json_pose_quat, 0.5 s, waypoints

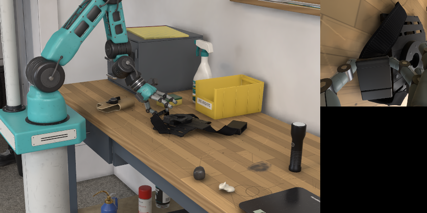R 427 -145 32, 49 -47 -73, 27 -72 65, 39, tips 0 -29 121, 19 65 122, 0 25 123, -19 66 121. Camera -537 -1848 667, 47 83 -30, 87 -49 1
{"arm": {"position": [0.427, -0.145, 0.032], "rotation": [0.310, 0.904, 0.216, 0.199], "gripper": 0.039, "thumb": [0.000, -0.029, 0.121], "index": [0.019, 0.065, 0.122], "middle": [0.000, 0.025, 0.123], "ring": [-0.019, 0.066, 0.121]}}

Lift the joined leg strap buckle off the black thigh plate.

{"arm": {"position": [0.428, -0.149, 0.035], "rotation": [0.309, 0.905, 0.214, 0.197], "gripper": 0.040, "thumb": [0.000, -0.030, 0.121], "middle": [0.000, 0.027, 0.123], "ring": [-0.019, 0.065, 0.121]}}
